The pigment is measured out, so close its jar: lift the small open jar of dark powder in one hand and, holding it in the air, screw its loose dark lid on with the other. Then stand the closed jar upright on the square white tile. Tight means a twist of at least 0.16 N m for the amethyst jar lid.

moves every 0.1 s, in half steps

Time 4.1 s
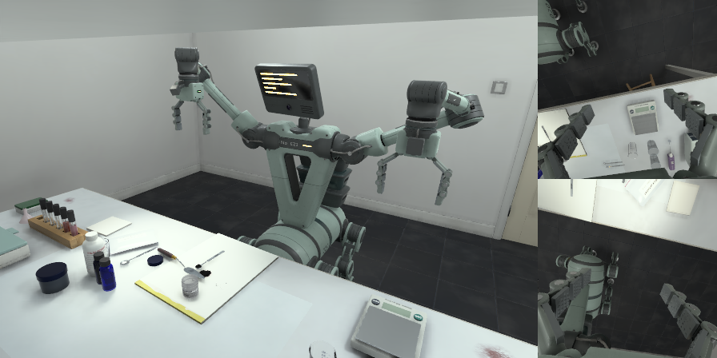C521 R437558518500600500415500552116e427515601 L586577423500600500585500448116e644534483

hold
Re512490503
Re531474508
Re543464509
Re547460507
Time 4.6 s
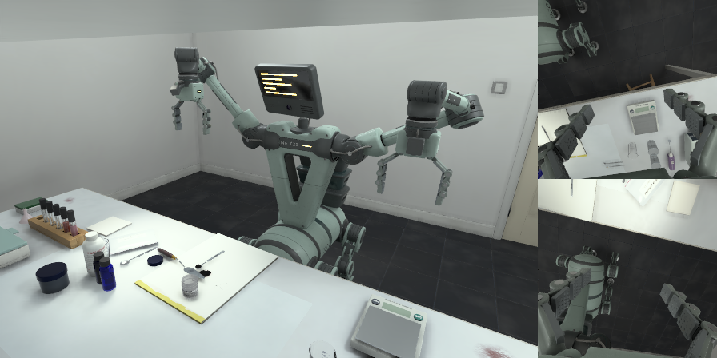C521 R437559518500600500415500552116e433510602 L586577423500600500585500448116e644534483

Re550460505
R500500500500500500460e554462503 L500500500500500500460
R498506506500500500460e531482508 L498506508502496502460
R497516516500500500460e489512519 L497514518506492504460
R492538535498500500500e450548537 L490528539512484507500
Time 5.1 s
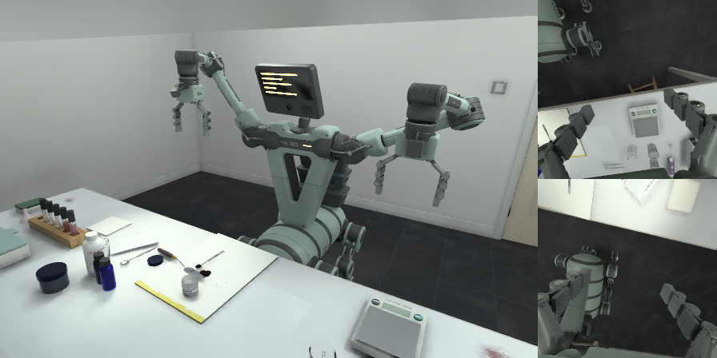C521 R437561521500600500415500552116e441504605 L585579426498600503588503452116e645535483

R485562553496500500500e427580557 L482544561521474513500
R482576559494500498500e434592570 L472550574525466516500
R479580555492500498500 L466550572529464516500
R481582545486502497460 L460548567531462516500
R480586533480502495460 L454546561531460518500e522576499
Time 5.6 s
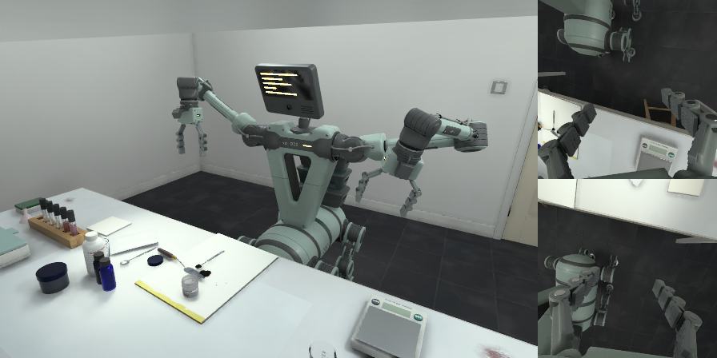C521 R432583535502599488415508553087e424531624 L576593445478595524596525488106e653552484

R483570519480500497460 L457534547525468514460e516558501
R490542503484500497470 L470520526517480511466
R494526494486500499500e487572513 L479514515512484507500
R494522494488500499500e505534522 L481512511510486505500
R494522494488500499500 L481512511510488505500
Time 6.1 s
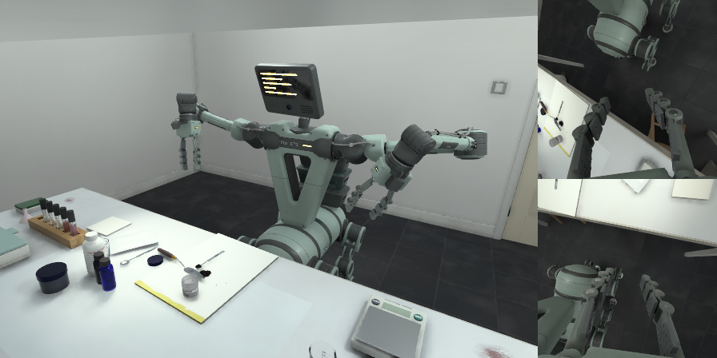C521 R429594535505596472415519550050e418559632 L568598452464588532593534511066e656559485

R494524494486500499500 L479512513510486507500
R493526480478500495500 L465514514515478511500
R487528457465502492500 L445520513523468515500
R480528435461502492500 L426526507529460518500
R475522419468502494500 L420524497531458520500
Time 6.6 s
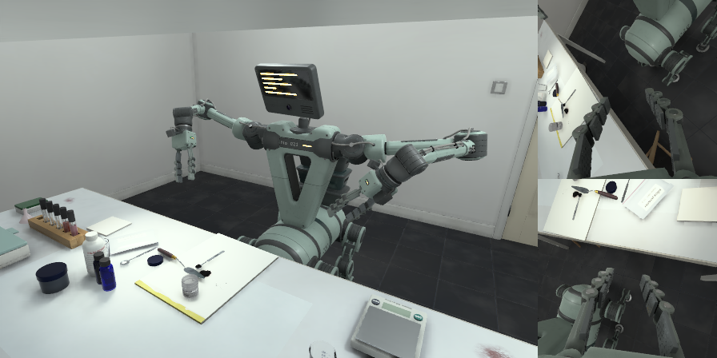C521 R426601523509585447417536543050e425556641 L554604455444575536581539544066e656559485

R477520415 L421520489529460518500
R481522423504500502500 L429516480525464516500
R484520431516502503500e418632375 L434514476523468515500
R484518435524504505500e434624346 L432512468521470515500
R488516435530502506500e452584335 L430512462521470515500
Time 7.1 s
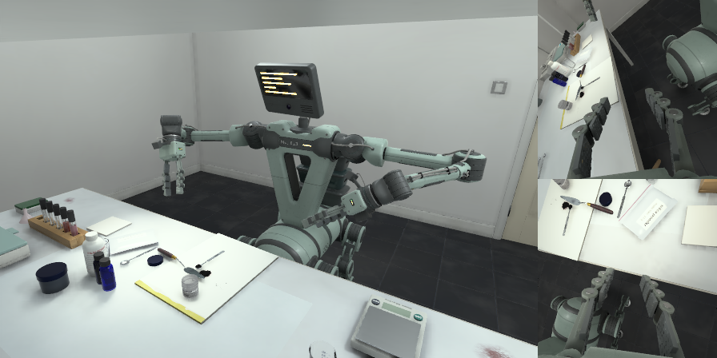C521 R420607503508590456417530547050e407583613 L534608449424557530556535575066e653574478

R492512428534502506500e469546328 L429514456523470515500
R495504422537502508500e485518325 L425514449523468515500
R501502416535500508500e498480340 L420514441521468515500
R505502412530500506500e509454359 L420516437521468515500
R506500407524502505500e517442381 L420516433519470513500
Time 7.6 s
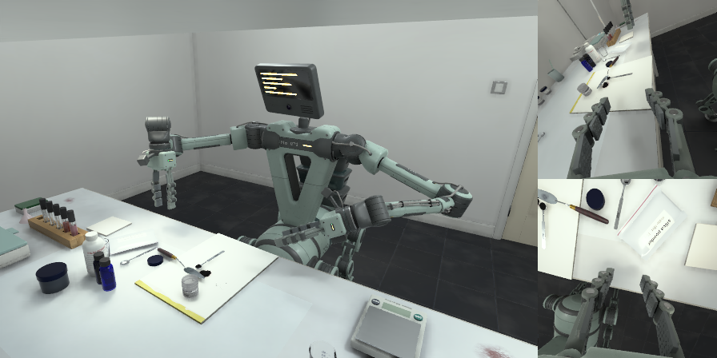C521 R420608480503599487416509554050e403584568 L512612434410540517527521594066e641598468

R508506405518500505500e524434394 L420518433519472513500
R508512401514500503500e534438402 L418520431519472513500e467532482
R510514401510502503500e542460401 L417522429517474511500e430548472
R512520403506502502500 L417522429515478509500
R514530401 L416528431512478507500
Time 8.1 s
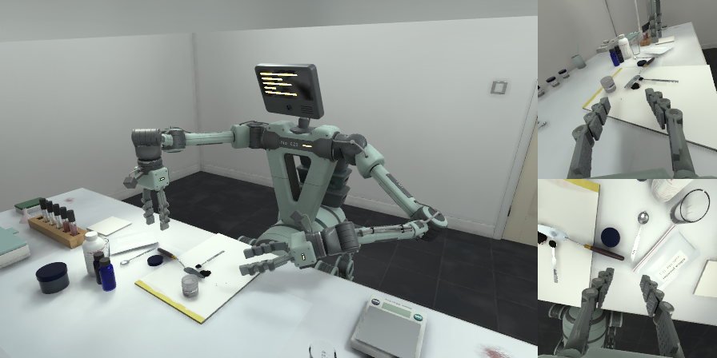C521 R422612453501600500417501555050e414571539 L489618415404529502504506600066e621613460

R513530411500500502500 L422522437510480507500
R512528429 L435520452508486505500
R507524447 L454516465504490502500
R506518468 L469510478
R503510484 L483506487
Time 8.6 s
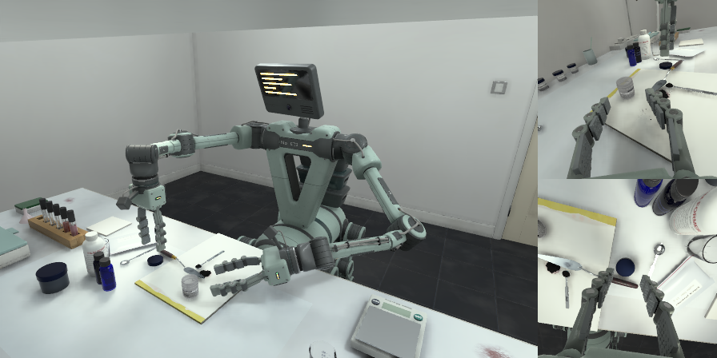C521 R425618438500600500416500555050e426571522 L474623405404526495494500600066e604618455

R502504494 L496504494500498500500
hold
hold
hold
R500508498 L492504500
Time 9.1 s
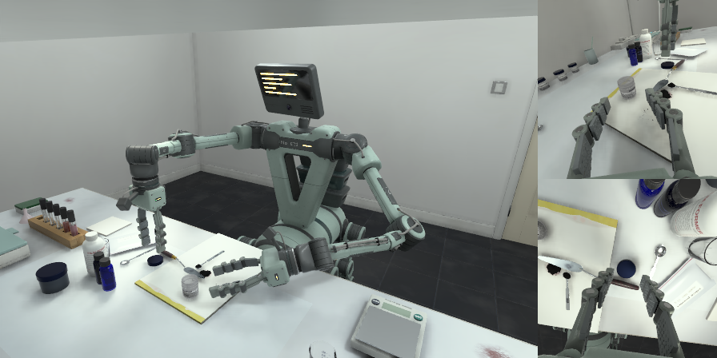C521 R425618438500600500416500555050e427571522 L474623405404526494494500600066e603618455

R500514498 L482510499
R500522498502500498500 L472518498
R500526498 L464520496
R502530498 L460516496
R500530498 L460512496
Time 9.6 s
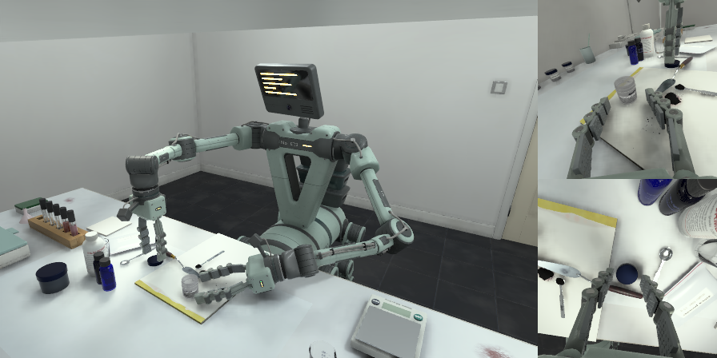C521 R425625437501600500416500555050e427574521 L465627404404526494494500600066e595621454

R500524500 L464508498
R500518500 L472506498
R500512500 L482502499
R500508500 L490500499
hold
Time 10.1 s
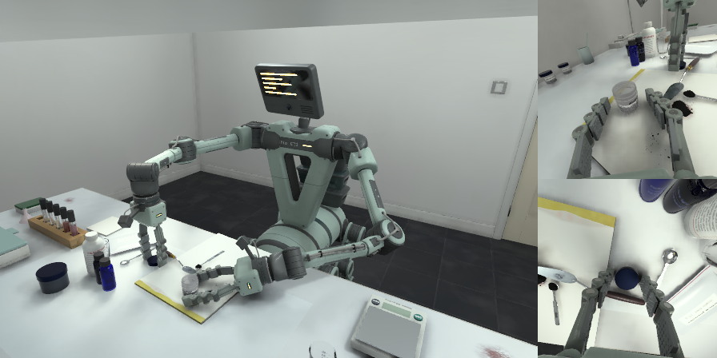C521 R425629437500600500416500555050e427576521 L459628404404526494494500600066e589621454

hold
R500502500500500500478 L500500500498500500460
L500500500498500500460
L500500500500500500460
hold
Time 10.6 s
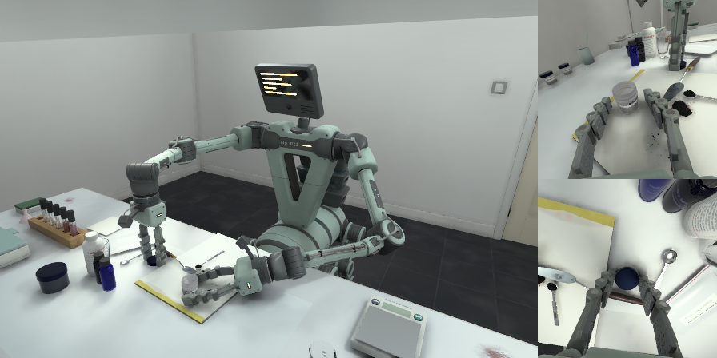C521 R425629437500600500417500555041e427576522 L459628404404526494494501600055e589621454

L500500500500500500461
hold
hold
hold
hold
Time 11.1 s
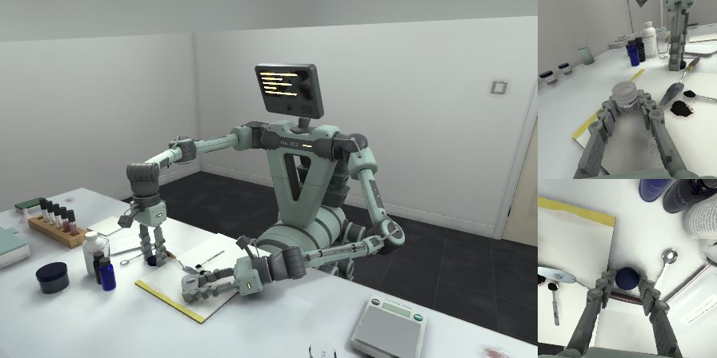C521 R425629437500600500416500555041e427576522 L459628404404526494494501600034e589621454

hold
hold
R500490500500498500500 L500490500500502500500
R502476500500494500500 L498478504500508500500
R502452500500490500500 L491462517500514500500
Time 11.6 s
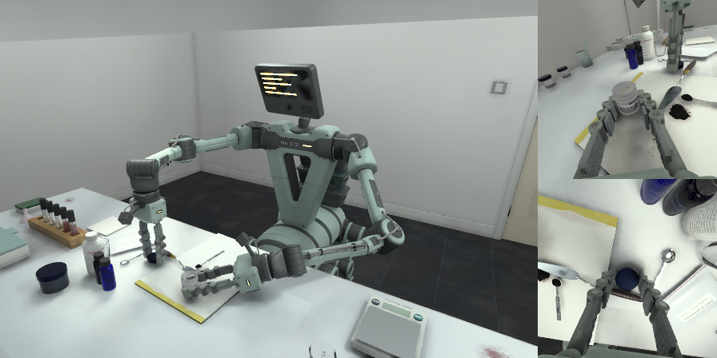C521 R425625437500600500415500552041e427575521 L459625404403526498498501600034e588620453

R502432500500486500500 L484454533500520500500
R504418502500482500500 L477454550500524500500
R508414502500480500500 L470462562500528500500e471484490
R514412501500480500500 L466470568500528500500e467488492
R520414503500480500500 L466478570500528500500e464492496
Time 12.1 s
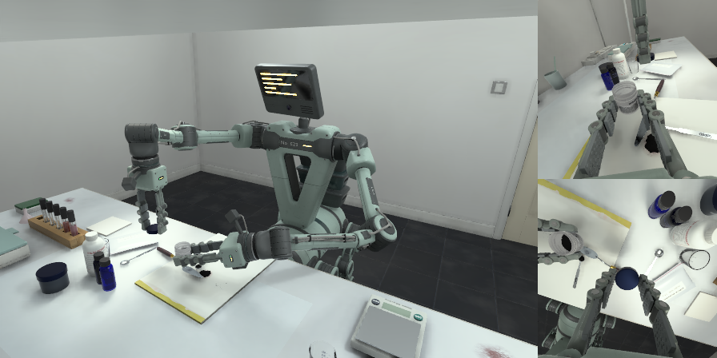C521 R427602437500600500407500536041e430564520 L451615420406526521522501598034e581616450

R530420506500480500500 L466486574500528502500e460496498
R543432507500482500500e512454501 L466488572500526502500
R549466507500484500500e504472504 L472494560500522500500
R547496507500486500500e498496500 L477496546500518500500
R532514504502492500500e498506500 L484498531500512500500
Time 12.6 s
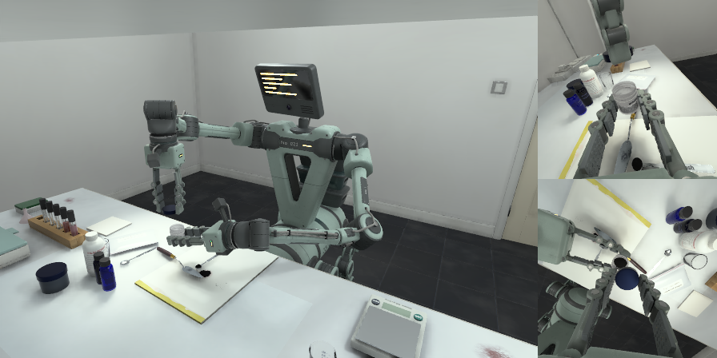C521 R439591439500600500402500521041e431556520 L443612437412526541542501591034e571615451

R518514503502496500500 L491498519500506500500
R508508502500498498500 L496498508500504500500
R502504500
R500504500
hold
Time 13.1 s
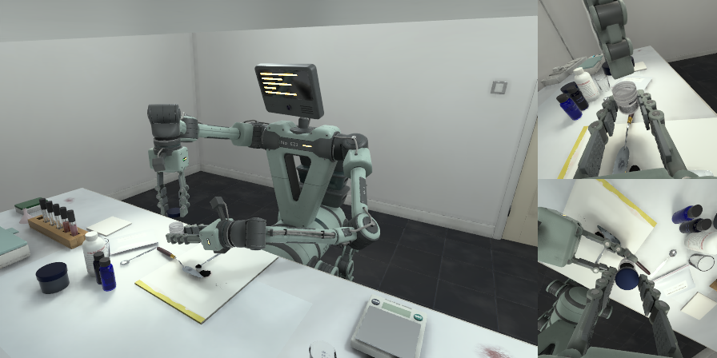C521 R441593439501600500402501520041e431557520 L443612438413526543545501589034e569615451

hold
hold
R498514498
R498526496
R498530496
R500524500
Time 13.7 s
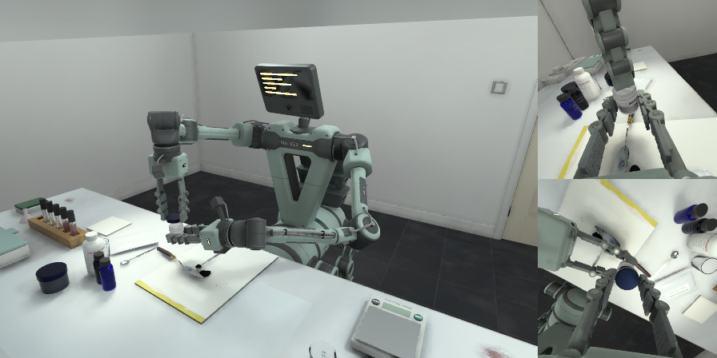C521 R440598439501600500402501520041e430559520 L443612438413526543545501590034e569615451

R500516500
R498510500
hold
hold
hold
R502502500
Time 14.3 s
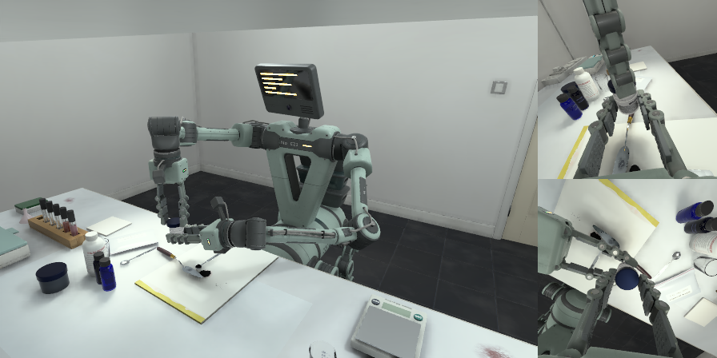C521 R440600439501600500402501520041e429560521 L443612438413526543545501590034e569615451

R502506500
R500508500
R498508500
R498510500
R500512500
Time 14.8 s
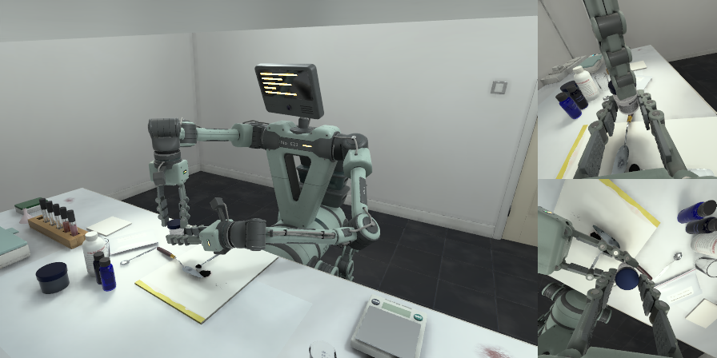C521 R440601439501600500402501520041e429561521 L443613438414526543545501590034e569615451

hold
hold
hold
R500500500
R500494498
R502494498
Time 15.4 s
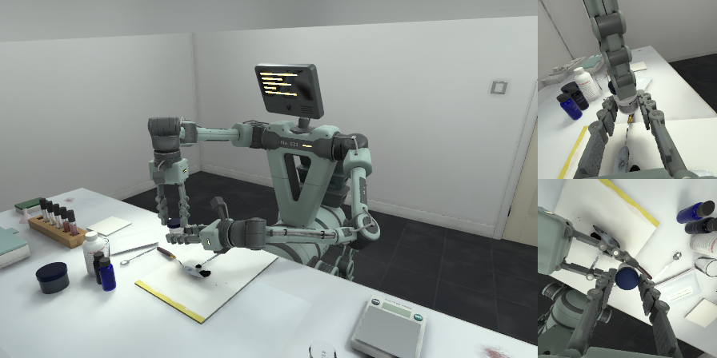C521 R440600439501600500402501520041e429560521 L443612438413525543545501590034e569615451

R502496498
R502498500
R502498500
hold
hold
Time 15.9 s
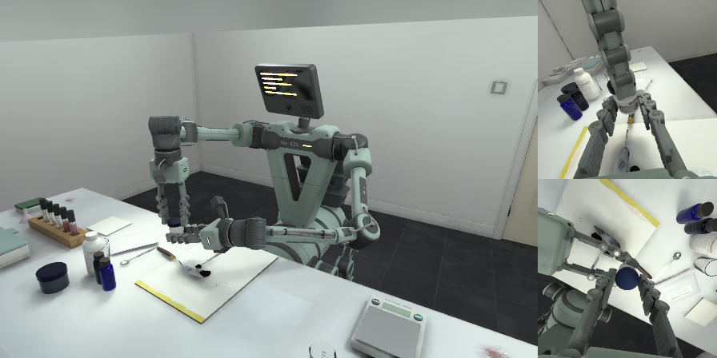C521 R441600439501600500402500520041e430560520 L443612438413526543545501589034e569615451

R500502500
L500502500
R500506500
R502508500
R500508500
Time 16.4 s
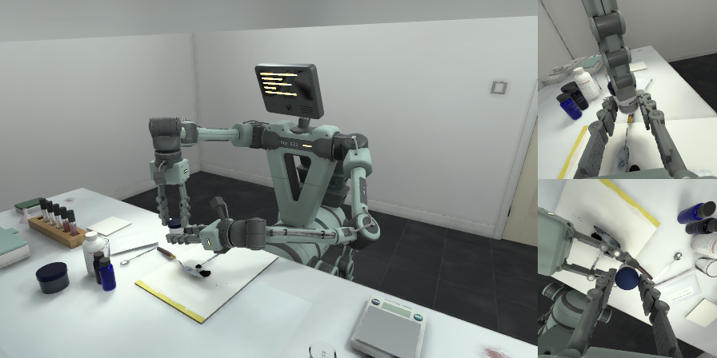C521 R441601439501600500402501520041e430561520 L443612438413526543545501590034e569615451

R500508502
hold
R500500500
hold
hold
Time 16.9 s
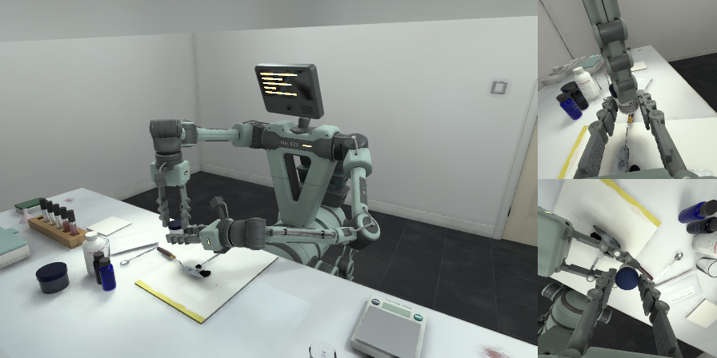C521 R441602439500600500402500520041e429561520 L443612438413526543545501590034e569615451

hold
R500500500500502500500
R500500500500518500500 L500498500502498502500
R500500500500540498500 L500500500502494500500
R500500500498570498500 L500500500500490500500
